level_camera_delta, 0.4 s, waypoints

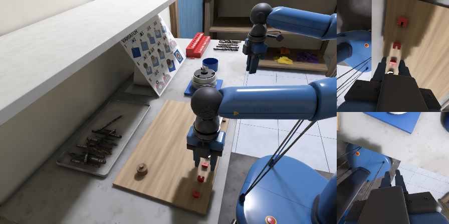R 319 452 820, 0 100 0, -17 0 99, 16. L 64 516 389, 0 100 0, -93 0 36, 36. Base. Camera 544, -6 62 78, 100 9 0

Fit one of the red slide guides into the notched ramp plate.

R500500500 L500500500500500500478 B500500500
